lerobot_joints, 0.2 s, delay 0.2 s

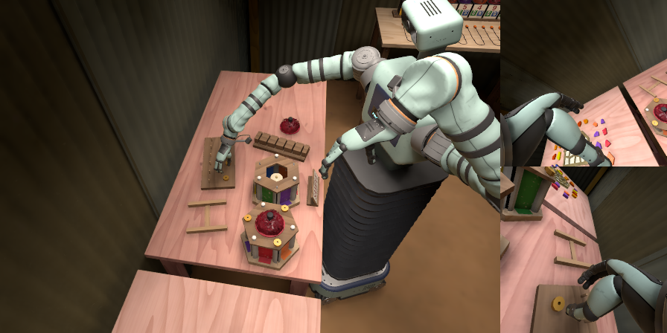R joints 66 42 -85 54 116 -34 -15, 610 -213 962, 0 1 -100, 80 61 0, 36, tips 13 15 105, 20 64 105, 5 64 105. L joints 119 86 -68 86 141 -123 72, 422 342 1529, 0 0 -100, -100 0 0, 81, tips 13 10 103, 18 -89 104, 3 -90 105. Torso joints 409. Base. Camera 685 683 1987, -13 -64 -76, -97 24 -3
{"right_j1.pos": 66.1, "right_j2.pos": 41.9, "right_j3.pos": -85.2, "right_j4.pos": 54.3, "right_j5.pos": 115.6, "right_j6.pos": -33.7, "right_j7.pos": -14.9, "right_grip.pos": 45, "right_thumb_x.pos": 12.8, "right_thumb_y.pos": 14.7, "right_thumb_z.pos": 104.7, "right_index_x.pos": 19.9, "right_index_y.pos": 63.6, "right_index_z.pos": 105.4, "right_middle_x.pos": 5.2, "right_middle_y.pos": 63.7, "right_middle_z.pos": 105.2, "left_j1.pos": 119.2, "left_j2.pos": 85.9, "left_j3.pos": -67.6, "left_j4.pos": 86.1, "left_j5.pos": 141.0, "left_j6.pos": -122.6, "left_j7.pos": 71.9, "left_grip.pos": 100, "left_thumb_x.pos": 12.7, "left_thumb_y.pos": 10.3, "left_thumb_z.pos": 103.3, "left_index_x.pos": 17.8, "left_index_y.pos": -89.0, "left_index_z.pos": 104.3, "left_middle_x.pos": 3.5, "left_middle_y.pos": -89.5, "left_middle_z.pos": 105.2, "t1.pos": 409.5, "forward.pos": 0.0, "left.pos": 0.0, "turn_left.pos": 0.0}

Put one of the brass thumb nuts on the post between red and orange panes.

{"right_j1.pos": 61.0, "right_j2.pos": 35.4, "right_j3.pos": -79.6, "right_j4.pos": 43.3, "right_j5.pos": 117.9, "right_j6.pos": -34.4, "right_j7.pos": -25.0, "right_grip.pos": 45, "right_thumb_x.pos": 12.8, "right_thumb_y.pos": 15.5, "right_thumb_z.pos": 104.7, "right_index_x.pos": 20.0, "right_index_y.pos": 63.7, "right_index_z.pos": 105.4, "right_middle_x.pos": 5.3, "right_middle_y.pos": 63.9, "right_middle_z.pos": 105.3, "left_j1.pos": 119.3, "left_j2.pos": 85.9, "left_j3.pos": -67.7, "left_j4.pos": 86.1, "left_j5.pos": 141.1, "left_j6.pos": -122.7, "left_j7.pos": 71.9, "left_grip.pos": 100, "left_thumb_x.pos": 12.7, "left_thumb_y.pos": 10.3, "left_thumb_z.pos": 103.3, "left_index_x.pos": 17.8, "left_index_y.pos": -89.0, "left_index_z.pos": 104.3, "left_middle_x.pos": 3.5, "left_middle_y.pos": -89.5, "left_middle_z.pos": 105.2, "t1.pos": 409.5, "forward.pos": -0.1, "left.pos": -0.1, "turn_left.pos": 0.0}
